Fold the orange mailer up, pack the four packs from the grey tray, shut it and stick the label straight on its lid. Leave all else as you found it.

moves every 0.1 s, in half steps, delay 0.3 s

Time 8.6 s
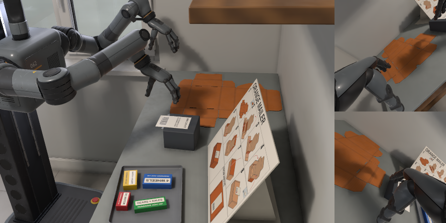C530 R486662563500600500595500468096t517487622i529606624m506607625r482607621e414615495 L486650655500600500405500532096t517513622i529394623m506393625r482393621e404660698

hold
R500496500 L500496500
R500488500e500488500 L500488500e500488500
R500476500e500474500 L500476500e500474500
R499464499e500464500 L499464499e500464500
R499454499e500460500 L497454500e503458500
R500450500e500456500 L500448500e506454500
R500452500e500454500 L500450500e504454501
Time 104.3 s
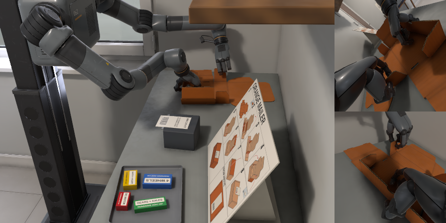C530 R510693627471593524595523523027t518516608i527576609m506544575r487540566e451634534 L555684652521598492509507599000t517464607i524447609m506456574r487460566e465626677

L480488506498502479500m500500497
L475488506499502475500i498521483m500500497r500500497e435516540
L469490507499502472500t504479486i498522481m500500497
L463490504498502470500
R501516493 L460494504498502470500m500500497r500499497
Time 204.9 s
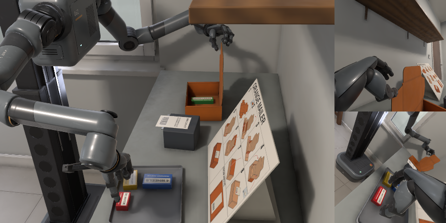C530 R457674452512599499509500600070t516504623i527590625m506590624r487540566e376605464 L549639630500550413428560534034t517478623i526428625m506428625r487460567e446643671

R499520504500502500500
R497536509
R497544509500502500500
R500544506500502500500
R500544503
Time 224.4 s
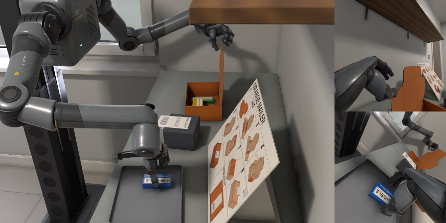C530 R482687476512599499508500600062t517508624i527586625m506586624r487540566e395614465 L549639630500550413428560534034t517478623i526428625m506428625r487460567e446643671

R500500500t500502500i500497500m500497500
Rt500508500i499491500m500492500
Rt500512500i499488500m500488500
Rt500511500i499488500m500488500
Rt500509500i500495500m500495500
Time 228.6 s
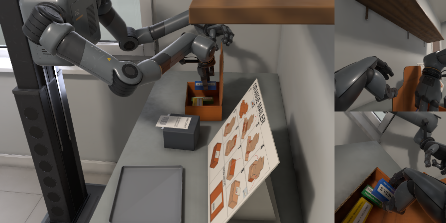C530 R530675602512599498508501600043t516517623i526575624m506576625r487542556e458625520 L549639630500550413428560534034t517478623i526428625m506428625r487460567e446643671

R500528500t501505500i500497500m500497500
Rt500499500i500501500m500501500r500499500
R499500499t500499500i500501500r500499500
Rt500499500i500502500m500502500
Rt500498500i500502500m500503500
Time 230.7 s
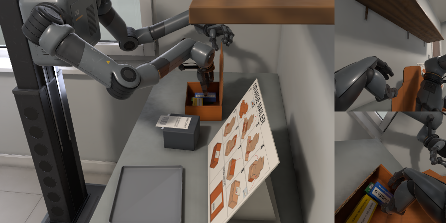C530 R529673600514599499509500600046t516515624i526577625m506578625r487540567e457625515 L549639630500550413428560534034t517478623i526428625m506428625r487460567e446643671

R456508375498498470500t500499500i500499500m500499500r500500501 L498498493
R469516405496500472500t501513497i499492498m500492498r500500499 L498500476
R487528444496500475500t500501500i500499500m500499500r500500499 L497500456500500497500
R506548473498500482500t501508499i500496499m500496499 L497502445500502497500
R515562487498500487500t500497501i500501501m500500501r500500501 L498502441500502497500
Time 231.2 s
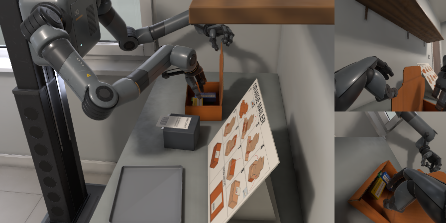C530 R519670572538593497509500600031t517522624i526570625m506570625r487540567e436629488 L549639629500550413428560534034t517478623i526428625m506428625r487460567e446644671

R513542495t500502501i500497501m500496501 L498500441500502497500
L497498445500502497500
R499500499t500503500i500495500m500496500 L498498468
R497502500t500504500i499494500m500495500 L498500490
R500510500t500504500i499494500m500495500
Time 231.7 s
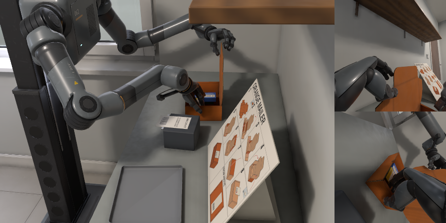C530 R521680567549587496508500600020t517529623i525566625m506565625r487540567e431632488 L548640614500550413430562536034t517478623i526428625m506428625r487460567e445646665

R501518501t500504500i499494500m500495500 L500500500
Rt500504500i499493500m500495500
R499504499t500502500i499493500m500494500
Rt500506498i500495498m500497498r500500499
Rt502522492i499489495m500491495r500500497
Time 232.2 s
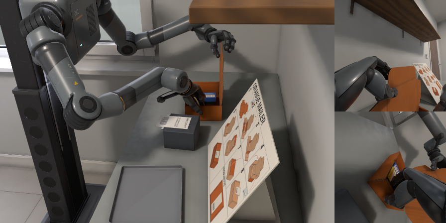C530 R521683567549587496508500600008t517533624i524558625m506558625r487540567e430633488 L548639611500550413430562536034t517478623i526428625m506428625r487460567e445646665

Rt505536483i499483491m500485491
Rt506539479i498480490m500483490r500500497
R501506501i498479490m500482490r500500497
R500510503r500500497
Rr500500497
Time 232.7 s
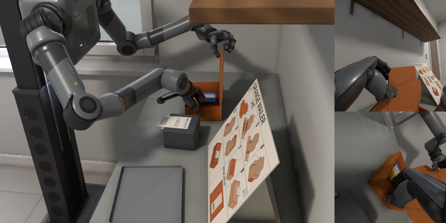C530 R521683567549587496509500600004t516535623i524555625m506556624r487540564e430633488 L548639611500550413430562536034t517478623i526428625m506428625r487460567e445646665

R500510500500500500500t507537480r500500497
hold
Rr500501497
L501500501500502497500
L503502497501508487500
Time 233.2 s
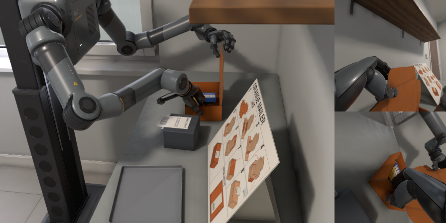C530 R521683567550586496508500600003t516536623i524555625m506556624r487540560e430633488 L548639611500550413430562536034t517478623i526428625m506428625r487460567e445646665

Rr500501499 L503504494501516473500
L500502497499526458500
L496498502499532446500
L492498503500536439500
L487500502500540434500
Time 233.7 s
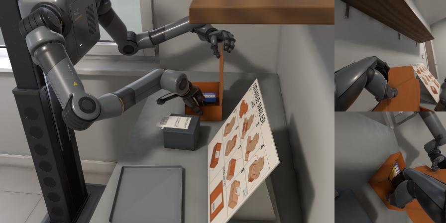C530 R521683567550586496508500600003t516536623i524555625m506556624r487542557e430633488 L548640610500550414444571541034t517478623i526428625m506428625r487460567e450645662

L484506502501540432500
L484512502501540432500t495499500
L487518502501538438500t493499500
Ri498477489r500501499 L490524499501534446500t492501500i500503499e544462497
L491532497500524462500t491502500i500505499e531468508
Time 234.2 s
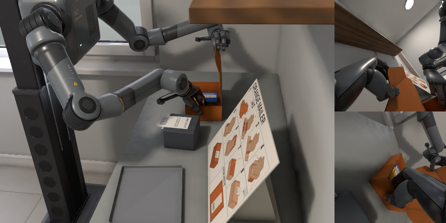C530 R521683567550586496508500600003t517536623i524556625m506555624r487542557e430634489 L544640610501550413508586550034t522478624i526426625m506428625r487460567e464637659

L496536502502514477500t492504500e520476511
L500540503503506494500t493505500i499507499e512484511
L504540501503498508500t495506500i499509499e504494507
L507538501503492514500t497505500i499511499
L507528501503492514500t502502500
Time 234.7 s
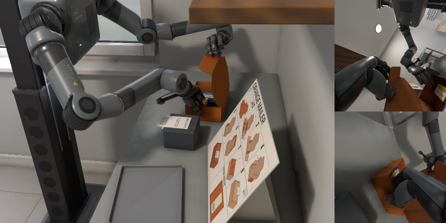C530 R521683567550586496509499600003t518537622i524557625m506555624r486543556e430634489 L541646610501549413548576543033t515475623i526423625m506428625r487460567e470631660

Rt505535481i498475488 L501502499503502500500t504499500i499512498
Rt504528488i498481492m500487493 L499474499504508487500t505498500i499511498m500505499
R500508497t501510497i499493498m500495498 L504460501504500498500i499510498m500504499
R500504497t500499500i500501500m500501500 L509462511503488520500t502503500i500503499m500497500
R500502497t500499500i500501500m500501500 L514472552502480535500t500505500i500498500m500494500
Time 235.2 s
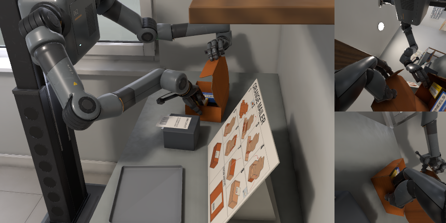C530 R521683567550586496509499600003t518537622i524557625m506555624r486543556e430634489 L542648610500549413544578544036t515480623i526427625m506427625r487460567e470631661

R500498497t500498500i500502500m500502500 L515484592504476540500t500505500i501494500
R500494497t500498499i500501499m500502499 L505496593513476524500i501494500m500497500
R499486499t500497499i500502499m500502499 L491506571528478502500i501494500
R493458496t499491500i501509499m500508500r500499504 L476522552545480479500i500495501e434510564
R490430488500498500500t499495501i500505499m500505500r500498506 L469538539557484463500
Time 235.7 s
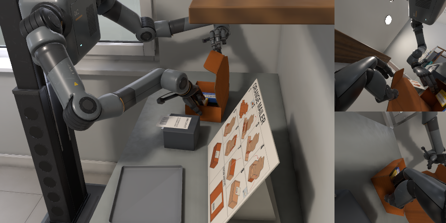C530 R521683567550587496509500600008t518534623i525560626m506558625r486543556e430633488 L545641623501552415520583551041t517483623i526429624m506423624r487460567e465631670

R500420459497488497500t499492501i501507499m500509500r500498507 L468542525560490454500
R517426433496478493500t499489501i501509500m500511500r500498506e506438447 L479538513552496450500
R531442435497472489500t500488500i501511500m500513500r500499505e509442459 L493532502531514444500
R535456451500466486500t500492500e513452474 L504526493514536439500
R539470468505456477500t500496500e511470486 L517524485507546438500
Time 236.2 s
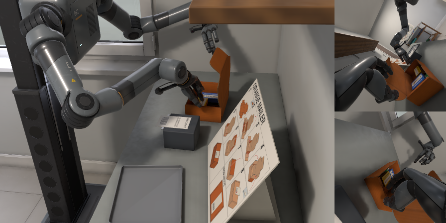C530 R521667561552586497502502600024t517526623i525568624m506566624r487541562e431624479 L539650636532579448528545585045t517484623i526423625m506423624r487460567e446634684

R540482478512446467500e511490500 L526520478505546439500
R542490485514442461500e517510516 L526512475504538449500
R541492492516442463500 L523506475503528462500
R534496499513452469500 L514504485502516480500
R527498506509464476500 L506500497501506493500
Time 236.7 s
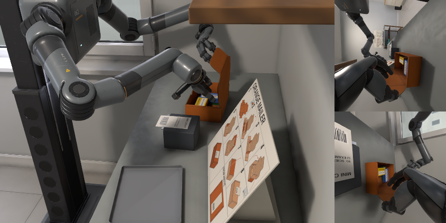C530 R531658551565572524464502593045t517516623i526578624m506577624r487540566e434618477 L543655632555560442569506572045t517484623i526423625m506423624r487460567e450635680

R513500507505480486500
R503500503
hold
hold
hold
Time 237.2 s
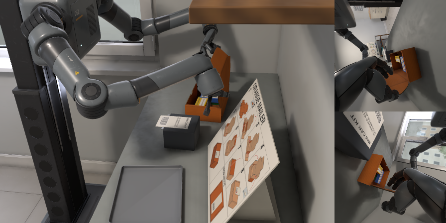C530 R538656553566553553435505576045t517516623i526578624m506577624r487540566e440621484 L546656630556553437577495564045t517484623i526423625m506423624r487460567e452635679

L500500500
R494500495499510501500 L517500494500506500500
R481500482499530501500 L549500483500516500500
R480502489500538500500 L562500476500522500500
R493502516501532499500 L547500476500524500500
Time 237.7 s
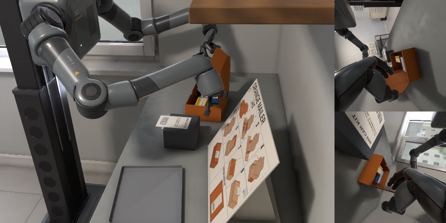C530 R538656552567553552436505577045t517516623i526578624m506577624r487540566e439621483 L546656629556553437577495564045t517484623i526423625m506423624r487460567e454634678

R507500539501530499500 L522500471501510501500
R509500555501534499500 L497500459500486500500
R503496549501530499500e500506506 L482500452499472499500
R496494524503514497500e500502503 L478496460497472500500
R499498504501500499500 L477496475499476501500
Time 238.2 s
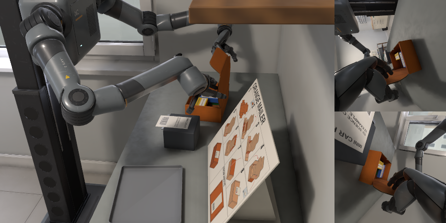C530 R537657555579554529463505593045t517516623i526578624m506577624r487540566e431623479 L557656622547554430585496553045t517484623i526423625m506423624r487460567e468629670

R504504501500490500500 L476500494500480500500
R507502510500482500500t500502500m500500501 L468502514499480499500
R508500518500474500500t500503500 L454500525499476499500t499497500
R506498520500472500500 L451498525500474500500t499496500
R503498517500478500500t500503500 L460498520500480500500
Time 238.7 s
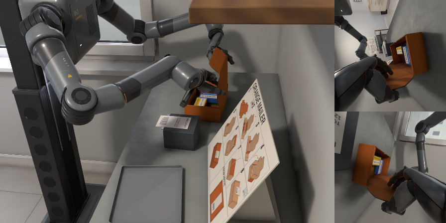C530 R538657560581553525468504595047t517514623i526578624m506578624r487540566e433622480 L551656616562553442570496571047t517486623i526423625m506422624r487460567e453638674

R502498510500486500500t500504500 L475500509500488500500
L490500502t500496500
R501500501
R501500501m500499499
hold
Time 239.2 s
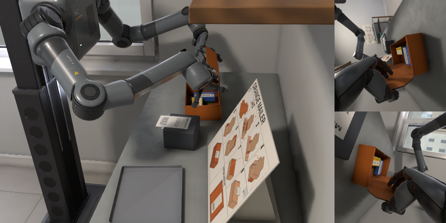C530 R539657564575552540451504587046t517515623i526578624m506578625r487540566e439622483 L542656622571553454557496582046t517485623i526423625m506422624r487460567e438642678

hold
R497502497500520500500t500504500 L498500496499484499500
R494502495501538499500t500501500i500498500e471494473 L497502494497466497500t500499500i500502500
R486500498503542497500t500508499i500497500m500496499e468494473 L490500493497460497500t501487498i500506499m500506499r500500498
R482500505504540498500t502522496i499490499m500489498r500500498e463524495 L487500493499460499500t502474494i499513498m500513497r500500497
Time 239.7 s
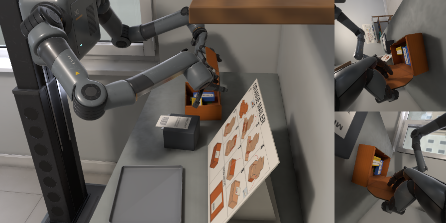C530 R539657563577553536455504589046t517516624i526578624m506578624r487540566e437622483 L542656622573553457553497585045t517484623i526423625m506422624r487460567e436643678

R483500515504540498500t504535490i499484497m500482495r500500497e447578535 L488502492497458500500t504462488i499518496m500519494
R486500520504546498500t504537487i499483496m500483495e430626588 L488502486497454500500t503468489r500500497
R488498522504552498500t503527490i499485496m500486496r500500497e424632624 L487500482496450499500t502480493i499512497m500511497r500500497
R488498522506558497500t500509498i499493499m500492499r500500497 L485500475496444499500t500495500i500504500m500506501
R489498526504564498500t499497503i500497501m500495501 L486500468497440500500t499503503i500502501m500503502r500500497e447534381
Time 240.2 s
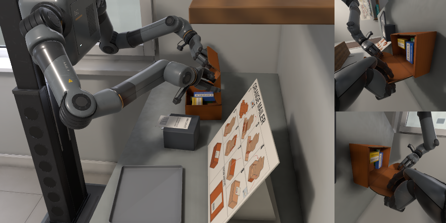C530 R536657564585552506492501600006t519541618i525562622m506565621r487540564e426636488 L539656621584552487516499599002t519457617i525440621m506437620r487459564e421649672

R491498530504552498500t498491504i500501501m500499501r500500497e464548631 L486498462497450500500t499507503i500498501m500500501r500500497e462520403
R491498538501532499500t498488504i500505502m500503502e488518571 L488500458499470499500t500507502i500496501m500497501e477508440
R492502534500516497500t499492502i501507502m500506502r500501497e499506533 L491502466499486499500t500502501i500499501m500500501r500499497e488504466
Rt500493502m500505502r500500506 L495502482t500508502i500494502m500496502r500501506e497502486
R500500494500498500500t501491501i501507501m500507501r500500507 L503502503501504499500t500512502i501491502m500492502r500500507e509498528
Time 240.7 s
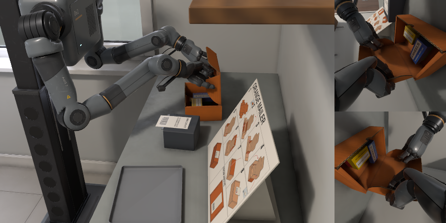C530 R533657571580552470536498593011t517533622i525561623m506561622r487540560e414654520 L535656615583552522473503596010t517466622i525439623m506438622r487459559e410656649

R504500473499488501500i500504501m500504501 L509502522503514500500i501492501m500493501e523488580
R510500466497474500500t502493499i500505500m500505500r500500503 L514502532503526500500t501508500i500495500m500493501r500500504e534472621
R511500471497458500500t501493499i501505500m500505500 L515502531503540500500t501508499i501495500m500492500e546450643
R509500476497450500500m500505500 L515502525504550501500t500505499m500492500r500500501e556428647
R509500476496450502500t500501500i500502500m500502500 L512502522504552501500t500498500i500499500m500495500e560410634
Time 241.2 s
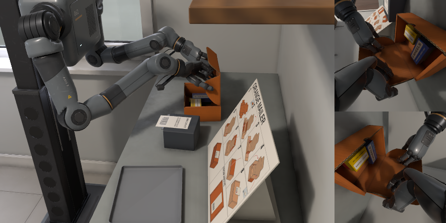C530 R533657568583551476529499596033t517520624i526569625m506569625r487540566e416651512 L536656616585551516481502598033t517480624i526431625m506431624r487460566e413653663

R474494478500474506500t499498500i501506500m500506500 L478494523502526504500t499500500i500495500m500493500e508440582
R426488485503510511500t499496500i501508500m500508500 L428486523499490510500t500504500i501492500m500493500e432492513
R415466480515526522500m500507500 L419466528488474524500t500505500m500495500
R442440465531524535500t500497500 L446442537473478538500m500499500
R481444468542522546500 L485444533462480549500
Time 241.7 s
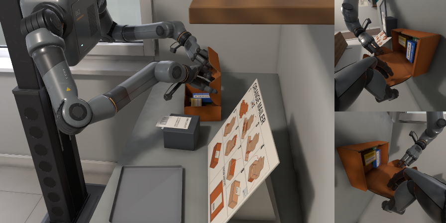C530 R528657564584554497503500600046t517515623i526577625m506577625r487540567e418639489 L532656622584554495506500600045t517484624i526424625m506420624r487460567e416639688

R509458481548526551500 L513458524458474556500
R521466490548532554500 L523468516458468559500
R522470494545536554500 L523474508459464558500
R524476495544536553500 L524478504462462558500
R531482493543538554500 L533482501465462558500
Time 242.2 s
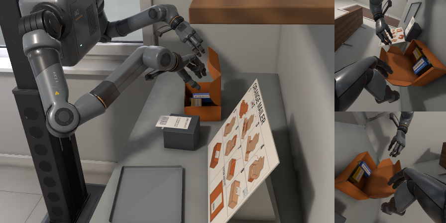C530 R521645558555583506534471589052t517512623i527581625m506581625r487540567e417639488 L526644628554583488475529592051t517487624i527419625m506419624r487460567e418639688

R541488492540536551500 L542488499466464556500
R548490493537534546500 L548490499467466552500
R554490496525524532500 L554490499478476535500
R556490496510510512500 L558490497490490513500
R542492496 L541494497
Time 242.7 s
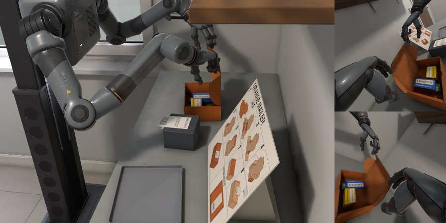C530 R529640557516594530576469557052t517512623i527581625m506581625r487540567e429640497 L534640628512594469430531565051t517487624i527419625m506419624r487460567e435640683

L517498500
hold
L497498500
hold
hold
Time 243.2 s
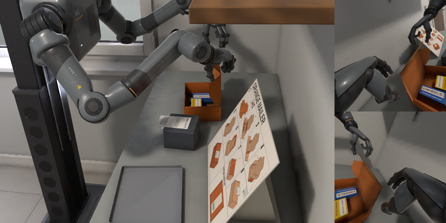C530 R538639557512593534580471553052t517512623i527581625m506581625r487540567e437637500 L542638628508593465426529561051t517487624i527419625m506419624r487460567e443638681

R503502500
hold
R500500500
hold
hold
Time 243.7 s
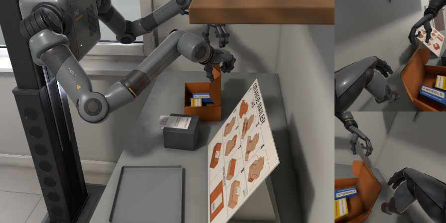C530 R538639557512593533580471553052t517512623i527581625m506581625r487540567e437637500 L542638628508593465426529560051t517487624i527419625m506419624r487460567e443638681

R504528501500500508500 L510528493502500507500e510506487
R509554505500500514500 L516552483502500513500
R507556515500500511500 L513554471500500511500
R504542528500500508500 L505542466500500508500
R496524545 L492524454
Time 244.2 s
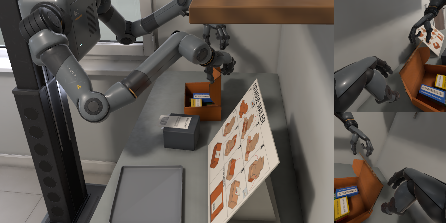C530 R538645557507594534581475552052t517512623i527581625m506581625r487540567e437637501 L544644626504594466425525561051t517487624i527419625m506419624r487460567e445639679

R492508555t500503500i500497500m500498500 L484508447t500498500i500502500m500502500
R493500545t500507500m500497500 L486502454t500493500i500503500r500500499
R494500533t501517499i499493500m500493499r500500497 L491502466t501484498i499507499m500506499r500500497
R492502520501500496500t503529495i499488498m500488497 L492502479498500496500t503472494i499512498m500512497
R489504512501500490500t505539488i499481496m500483495r500500497 L487502488498500490500t504469492i499514497m500513496r500500497
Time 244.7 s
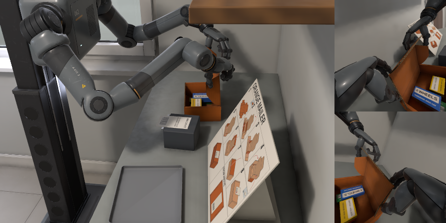C530 R538651568504594534582478553050t516513623i526579625m506580625r487540567e439639506 L542650614500594466424522561050t516487624i527421625m506420624r487460567e446642675

R476506508499504477500t504532488i499481495m500486495r500500497e452530507 L474504495498496479500t504469490i499513497m500513496r500500497
R462510505498508468500t502524491i498479495m500487497r500500497 L463508498498492468500t502482494i499511498m500506499r500500497
R453514506500510465500t499510497i499486497m500493499r500500497 L455514501496490463500t500492497i499510498m500502500r500500497
R453520506502510466500t499505500i499485497m500498502r500500497 L455518501495490468500t500488496i499518496m500508499r500500497
R459528503502510474500t498501500i499491498m500502502 L459526500495490476500t500491497i499515496m500507499
